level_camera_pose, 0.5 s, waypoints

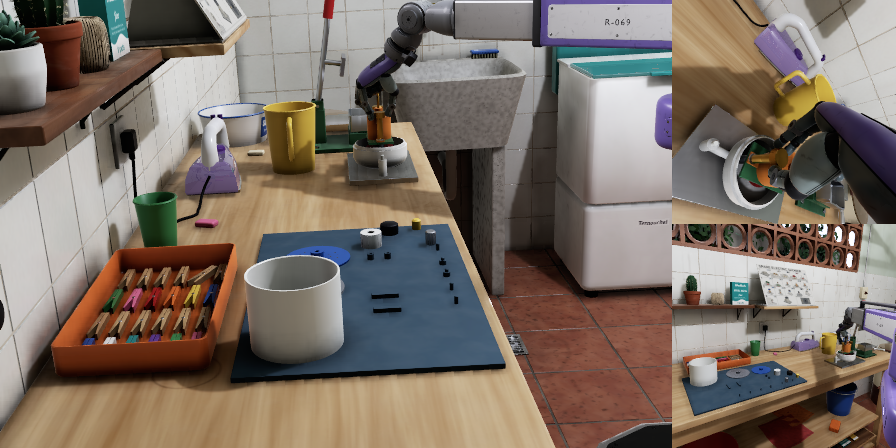R 74 369 1859, 13 96 26, -98 8 19, 21, tips 14 29 122, 24 65 123, 6 64 122, -8 28 67, -17 31 58. Base. Camera 513, -2 32 95, 100 6 0
R519592715513596526402508519021t500500500i500500500m500500500r500500500l500500500 B500500500

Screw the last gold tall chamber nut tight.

R519592715485596524430507429019t500503500r500500499l501500499
